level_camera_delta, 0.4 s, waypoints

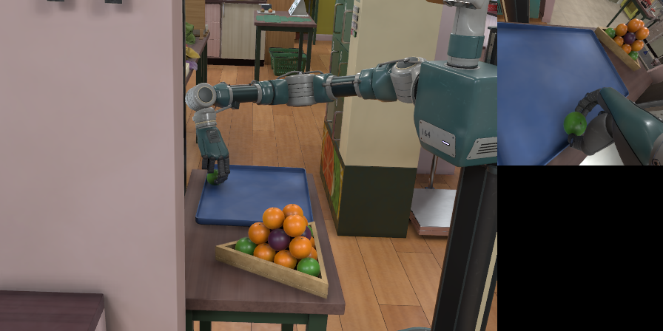R -74 617 1462, -10 98 19, 49 21 -85, 39, tips 15 19 124, 23 73 125, 6 73 125, -10 40 63, -21 40 57. Camera 1419, 1 37 93, 100 -3 0

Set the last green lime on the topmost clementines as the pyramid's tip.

R507466483500500500485t501511498i500494499m500494499r500500496l500500497
